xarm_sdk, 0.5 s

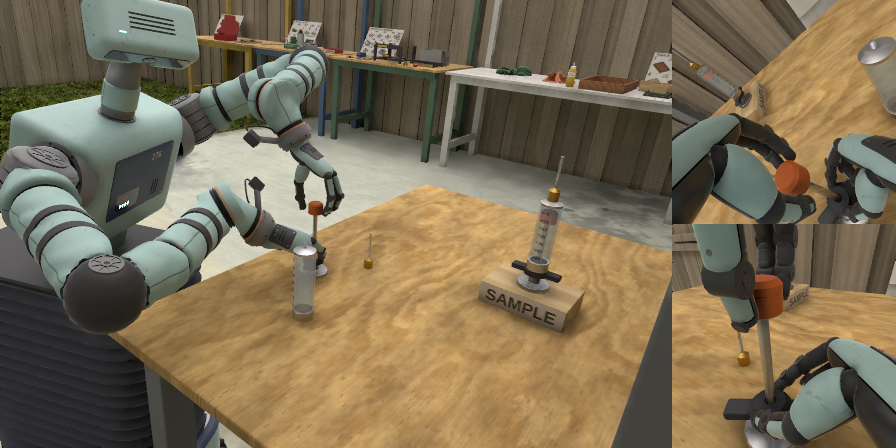R 512 -5 40, 19 70 -69, 97 -26 0, 13, tips 16 21 104, 16 56 106, 5 38 53. L 512 0 136, -2 -1 -100, -99 11 1, 35, tips 13 -16 105, 20 -63 105, 6 -63 105. Base. Camera 769 -837 480, -23 89 -39, 96 27 5
right.set_servo_cartesian([511.9, -5.4, 40.4, 180.0, -46.1, 75.1])
right.set_gripper_position(135)
right.move_thumb(16.0, 21.5, 104.2)
right.move_index(16.2, 56.0, 105.8)
right.move_middle(5.4, 37.7, 53.1)
left.set_servo_cartesian([511.8, -0.1, 135.9, 179.1, -0.8, -96.5])
left.set_gripper_position(366)
left.move_thumb(13.0, -15.6, 104.5)
left.move_index(20.3, -62.6, 105.1)
left.move_middle(5.6, -63.2, 105.0)
base.move(0.0, 0.0, 0.0)

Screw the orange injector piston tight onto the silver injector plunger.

right.set_servo_cartesian([512.0, -5.6, 36.9, 180.3, -45.9, 75.0])
right.set_gripper_position(0)
right.move_thumb(15.1, 41.6, 97.7)
right.move_index(16.6, 33.9, 96.9)
right.move_middle(5.4, 37.7, 53.0)
left.set_servo_cartesian([513.1, -1.0, 136.4, 180.0, 0.2, -34.2])
left.set_gripper_position(252)
left.move_thumb(13.1, -21.8, 104.5)
left.move_index(20.3, -58.6, 105.1)
left.move_middle(5.7, -56.9, 105.0)
